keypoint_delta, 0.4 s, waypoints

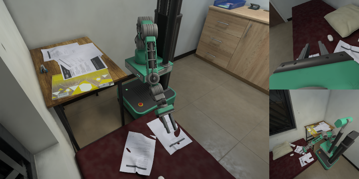R 226 798 508, 34 57 -75, -91 0 -41, 38. Camera 1354, 0 68 74, 100 0 0

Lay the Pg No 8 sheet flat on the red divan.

R446357505478500484473500498
